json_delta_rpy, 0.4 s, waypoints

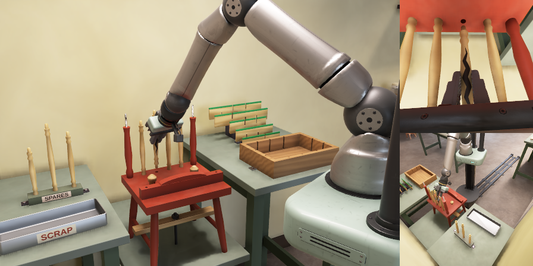R 731 19 168, 66 -14 -74, 21 98 0, 15. Base. Camera -215 820 585, 65 -70 -30, -74 -68 -1

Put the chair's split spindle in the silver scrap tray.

{"arm": {"position": {"x": -73.6, "y": 41.5, "z": 44.9}, "rotation": {"roll": 6.8, "pitch": 5.0, "yaw": -6.0}, "grip": 0.00}, "base": {"forward": 0.1, "left": 0.0, "turn_left": 0.0}}
